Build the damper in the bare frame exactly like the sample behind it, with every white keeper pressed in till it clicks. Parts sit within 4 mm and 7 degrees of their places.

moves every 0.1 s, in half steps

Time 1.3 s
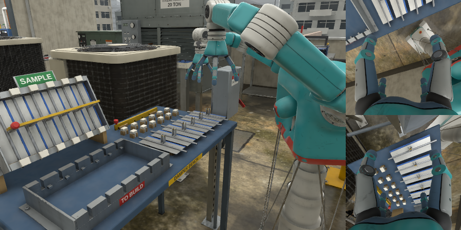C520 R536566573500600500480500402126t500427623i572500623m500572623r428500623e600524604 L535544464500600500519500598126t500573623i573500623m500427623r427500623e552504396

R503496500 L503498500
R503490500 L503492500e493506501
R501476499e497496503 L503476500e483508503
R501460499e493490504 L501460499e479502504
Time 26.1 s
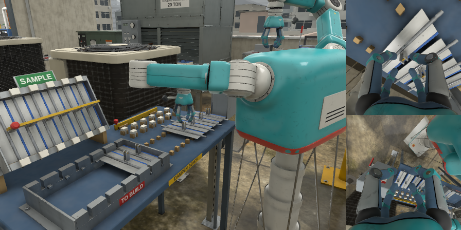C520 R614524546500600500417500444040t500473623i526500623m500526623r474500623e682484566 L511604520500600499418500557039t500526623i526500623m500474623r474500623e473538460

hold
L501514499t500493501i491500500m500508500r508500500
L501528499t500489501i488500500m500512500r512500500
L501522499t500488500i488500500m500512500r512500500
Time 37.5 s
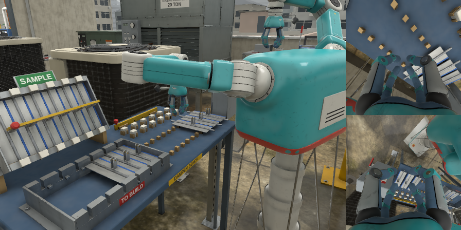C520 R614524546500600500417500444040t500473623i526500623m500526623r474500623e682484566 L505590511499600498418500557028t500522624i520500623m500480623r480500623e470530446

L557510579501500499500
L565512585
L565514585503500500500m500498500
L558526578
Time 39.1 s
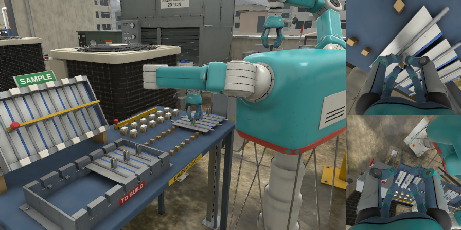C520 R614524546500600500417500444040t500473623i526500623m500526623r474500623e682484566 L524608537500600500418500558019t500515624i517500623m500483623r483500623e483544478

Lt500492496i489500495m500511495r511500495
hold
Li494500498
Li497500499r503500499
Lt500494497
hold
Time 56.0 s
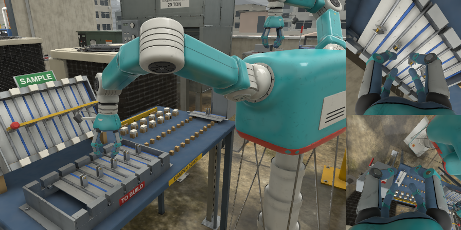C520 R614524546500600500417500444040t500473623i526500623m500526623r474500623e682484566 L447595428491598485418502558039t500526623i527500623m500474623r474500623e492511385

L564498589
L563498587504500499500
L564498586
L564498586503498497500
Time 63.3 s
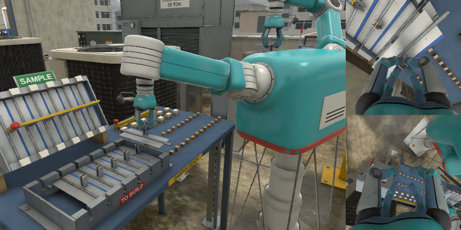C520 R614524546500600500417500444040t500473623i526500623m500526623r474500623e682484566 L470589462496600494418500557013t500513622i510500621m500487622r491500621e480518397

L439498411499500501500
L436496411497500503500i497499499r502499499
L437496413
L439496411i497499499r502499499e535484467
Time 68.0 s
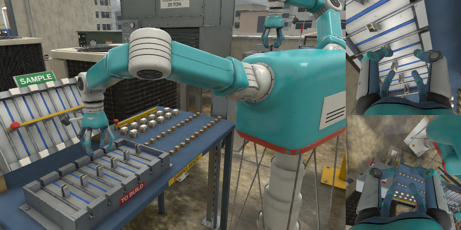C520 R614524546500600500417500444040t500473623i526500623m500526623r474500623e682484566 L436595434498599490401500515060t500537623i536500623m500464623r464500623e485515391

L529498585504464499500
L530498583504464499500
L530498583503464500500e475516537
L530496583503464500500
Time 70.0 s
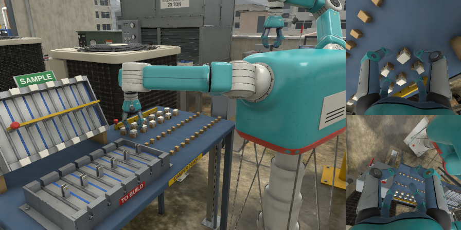C520 R614524546500600500417500444040t500473623i526500623m500526623r474500623e682484566 L452609514500600500443500417060t500537623i537500623m500464623r464500623e470539446

L501514499e500508503
L501504499
hold
hold
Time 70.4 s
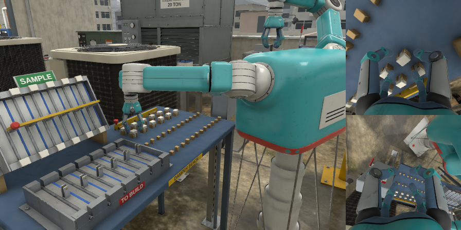C520 R614524546500600500417500444040t500473623i526500623m500526623r474500623e682484566 L452611515500600500443500418060t500537623i537500623m500464623r464500623e470540446

L501510496t500496500i496500500m500504500r504500500
L500522494t500488500i488500500m500512500r512500500
L499518496t500488500i488500500r512500500
Lt500488500i488500500m500512500r512500500
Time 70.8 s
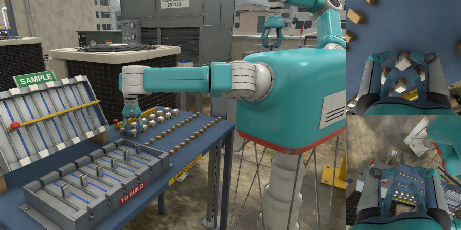C520 R614524546500600500417500444040t500473623i526500623m500526623r474500623e682484566 L452615514500600500443500418039t500525623i527500623m500473623r473500623e470541446

Lt500487500i487500500m500512500r513500500
Lt500489500i487500500m500512500r513500500
L501496499t500494498i491500497m500509497r509500497
Lt500481487i473500481m500529481r527500481
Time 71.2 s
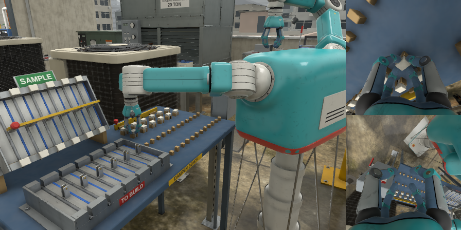C520 R614524546500600500417500444040t500473623i526500623m500526623r474500623e682484566 L452614514500600500443500418024t500517624i516500623m500480624r484500623e470541446

Lt500469474i462500462m500543460r539500462
L501494499t500465468i459500455m500545451r541500454
L501472499m500545451r541500455
L501446499
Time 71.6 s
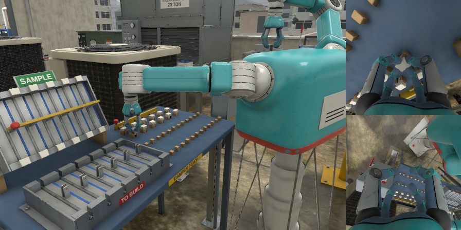C520 R614524546500600500417500444040t500473623i526500623m500526623r474500623e682484566 L452611514500600500443500418021t500516621i514500621m500482622r486500621e470540446

L504420493t500467470i460500457m500545451
L510406482
L520418455
L532444425
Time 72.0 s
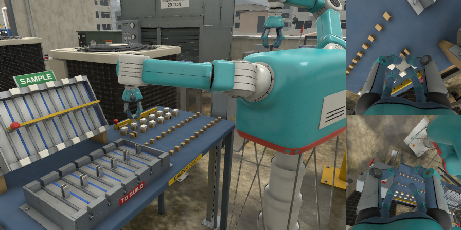C520 R614524546500600500417500444040t500473623i526500623m500526623r474500623e682484566 L455594507499600500443500418021t500516621i514500621m500482622r486500621e469531439

L539470406
L543490399
L545498398
L545498398
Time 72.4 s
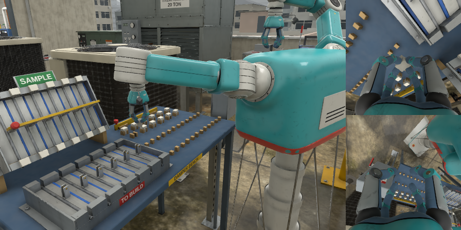C520 R614524546500600500417500444040t500473623i526500623m500526623r474500623e682484566 L465592485499600500443500418021t500516621i514500621m500482622r486500621e471525417

L545498398
L543498399i460500458m500545450r541500456
L543498399
L545500401
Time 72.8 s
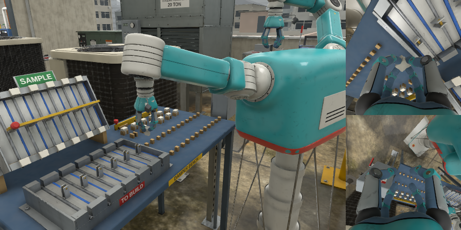C520 R614524546500600500417500444040t500473623i526500623m500526623r474500623e682484566 L474592463499600500443500418021t500516621i514500621m500482622r486500621e481517397

L546500399
L543498399e579464420
L542502404
L538508414
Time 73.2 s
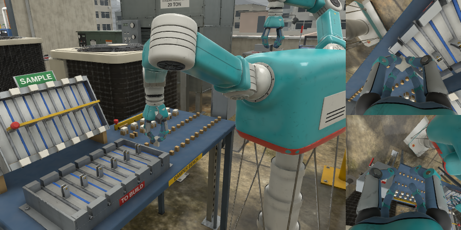C520 R614524546500600500417500444040t500473623i526500623m500526623r474500623e682484566 L484592442500600500443500418021t500516621i514500621m500482622r486500621e498509380

L524520442
L510528473m500545449r541500457
L501520490499502499500
hold
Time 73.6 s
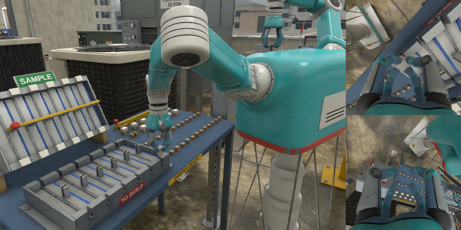C520 R614524546500600500417500444040t500473623i526500623m500526623r474500623e682484566 L486597436500600500443500418021t500516621i514500621m500482622r486500621e504506376

hold
hold
L497504506501498501500
L496510510504496501500
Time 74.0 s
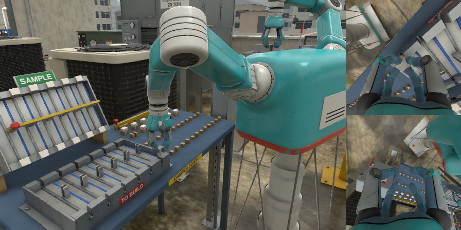C520 R614524546500600500417500444040t500473623i526500623m500526623r474500623e682484566 L486598437500600501443500418021t500516621i514500621m500482622r486500621e503506377

L497510506504498501500
L499508501
L500512500i460500459m500545448
L500518500
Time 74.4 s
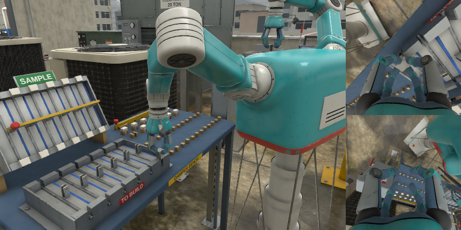C520 R614524546500600500417500444040t500473623i526500623m500526623r474500623e682484566 L486600438499600502444501417021t500516621i514500621m500482622r486500621e501507378

L500522500
L501524499
L501526499
L500522500
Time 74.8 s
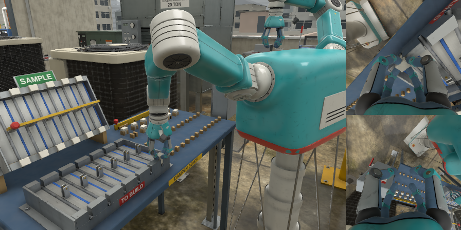C520 R615524546499600500417500444040t500473623i526500623m500526623r474500623e682484566 L486605438499600502444501417020t500516621i514500620m500482621r486500621e498508380

L501522499i460500456m500544453r541500455
L500518500
L500506500
L500494500
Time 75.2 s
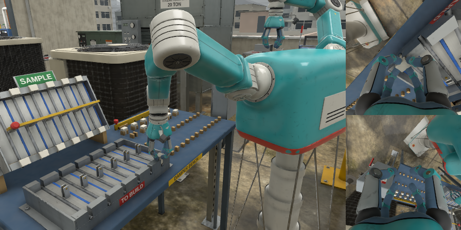C520 R614524546500600500417500444040t500473623i526500623m500526623r474500623e682484566 L486605437499600502444501417020t500516621i514500620m500482621r486500621e498508380

L500492500
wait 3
L500496500t500473480i465500470m500539468r535500469
Lt500490495i485500492m500516492r515500492
Lt500501500i500500501m500500501r500500501
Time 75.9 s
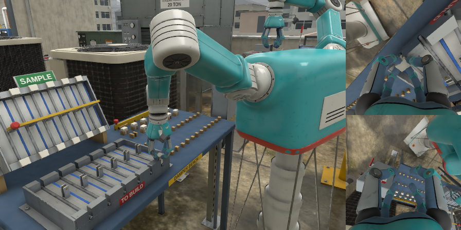C520 R614524546500600500417500444040t500473623i526500623m500526623r474500623e682484566 L486605438499600502444501417022t500517621i515500621m500481622r485500621e499508380

L500492500t500502500i501500500m500499500r499500500
L500472500t500503500i502500500m500498500r498500500
L497452506t500503500i503500499m500497499r497500499
L483450534t500513501i515500501m500488500r485500501
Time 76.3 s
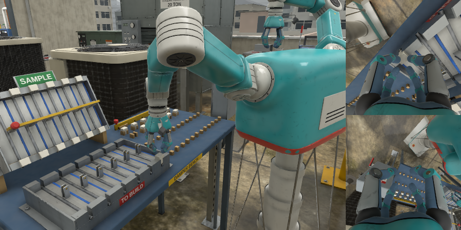C520 R614524546500600500417500444040t500473623i526500623m500526623r474500623e682484566 L485599438499600502444501417028t500520621i517500621m500479622r483500622e501506378

L465462567t500515501i518500501m500485500r482500501
L454480586t500513501i516500501r484500501
L451492595i509500501
L451496598m500496501
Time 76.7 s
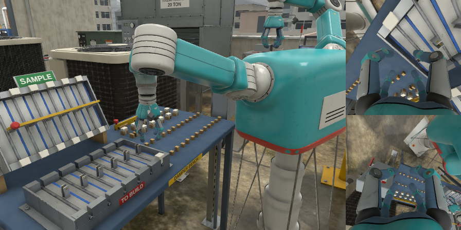C520 R614524546500600500417500444040t500473623i526500623m500526623r474500623e682484566 L475594458499600502444501417058t500536623i535500623m500465623r465500623e488513388

L449498596500500500500
L449498596i501500500
L449498596i501500500e454534586
L449496596499500501500
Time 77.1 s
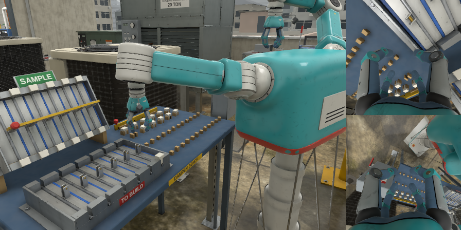C520 R614524546500600500417500444040t500473623i526500623m500526623r474500623e682484566 L463595480500600501444501417060t500536623i536500623m500463623r464500623e475522407

L449496596
L451498595
L449498594
L449496596
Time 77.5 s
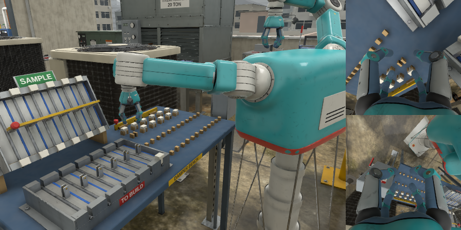C520 R614524546500600500417500444040t500473623i526500623m500526623r474500623e682484566 L452595501500600501444500417060t500536623i536500623m500463624r464500623e469529428

L449498596500500500500
L449504594
L452516588
L466548560
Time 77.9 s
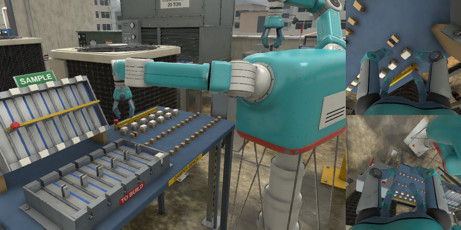C520 R614524546500600500417500444040t500473623i526500623m500526623r474500623e682484566 L443596519501600500443500418060t500536623i536500623m500463624r464500623e471536453

L482574530
L492570509
L497548500
L500524497
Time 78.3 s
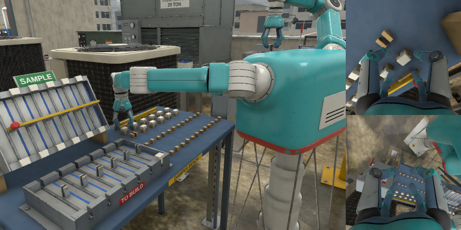C520 R614524546500600500417500444040t500473623i526500623m500526623r474500623e682484566 L440611523500600500443500418060t500536623i536500623m500463624r464500623e474544460

hold
hold
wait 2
L500506497t500496500i496500500m500505499r504500500
L499516499500502500500t500489500i488500500m500513499r511500500
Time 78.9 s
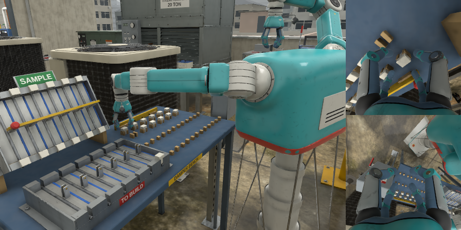C520 R614524546500600500417500444040t500473623i526500623m500526623r474500623e682484566 L440612523500600500444500417059t500535623i536500623m500464623r464500623e474545460

L499512499t500489500i488500500m500512500r511500500
Lt500489500i488500500m500512500r511500500
Lt500489500i488500500m500512500r511500500
Lt500489500i488500500m500512500r511500500
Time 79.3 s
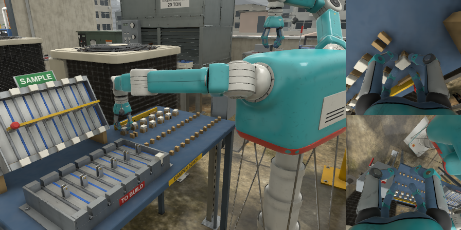C520 R614524546500600500417500444040t500473623i526500623m500526623r474500623e682484566 L440614523500600500443500418030t500521623i522500623m500478623r477500623e474546460

Lt500496500i498500499m500504499r505500500
Lt500489494i483500490m500518490r516500491
Lt500475481i466500472m500537470r533500473
L501494499t500465468i457500454m500545450r541500455
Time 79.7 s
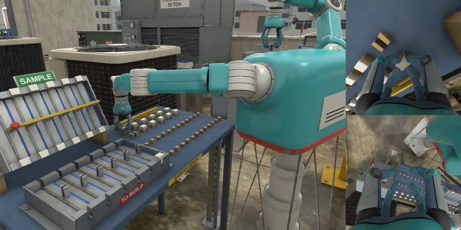C520 R614524546500600500417500444040t500473623i526500623m500526623r474500623e682484566 L440614523500600500443500418023t500518623i516500622m500482623r485500621e474546460

L501474499r540500457
L501448499i459500456m500544452r539500459
L503422494t500467471i459500457r539500461
L508408483
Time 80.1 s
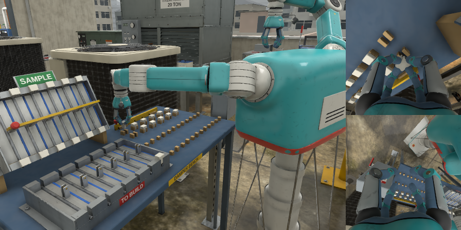C520 R614524546500600500417500444040t500473623i526500623m500526623r474500623e682484566 L440605522500600500443500418021t500516621i515500621m500482622r486500620e473541458

L521418459
L534440432
L541468411
L545488404e492468394
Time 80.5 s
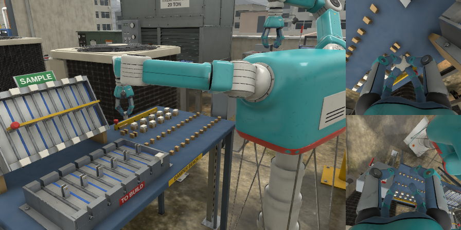C520 R614524546500600500417500444040t500473623i526500623m500526623r474500623e682484566 L446592509499600500443500418021t500516621i515500621m500482622r486500620e469532441

L546496402
L545498401499500499500
L541500399
L538498399
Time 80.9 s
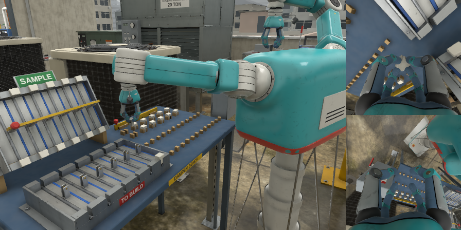C520 R614524546500600500417500444040t500473623i526500623m500526623r474500623e682484566 L456592488499600500443500418021t500516621i515500621m500482622r486500620e471525418

L538498399
L538498399
L535498399
L534498398
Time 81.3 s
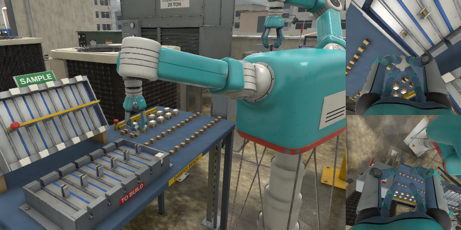C520 R614524546500600500417500444040t500473623i526500623m500526623r474500623e682484566 L463592469500600500443500418021t500516621i515500621m500482622r486500620e480518398

L534498398
L535498399
L534498401e576464435
L532500399e582470437
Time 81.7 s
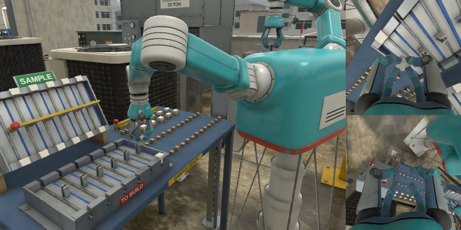C520 R614524546500600500417500444040t500473623i526500623m500526623r474500623e682484566 L471592444500600500443500418021t500516621i515500621m500482622r486500620e496509382

L531504404e582472446
L528510415t500467470i459500458m500544451r538500462
L518520445
L508528475
